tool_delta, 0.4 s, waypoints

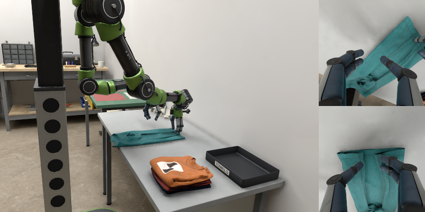R 126 531 1404, -2 100 5, 41 5 -91, 38, tips 0 -28 146, 12 27 147, -12 27 146. L -22 482 1462, 2 100 -5, 86 -4 -51, 38, tips 0 28 145, 12 -27 147, -12 -27 147. Base. Camera 1372, 1 27 96, 100 -5 0

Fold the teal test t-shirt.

R503533471498502548501t500500500i500500500m500500500 L551565514500505472501t500500500i500500500m500500500 B500500500
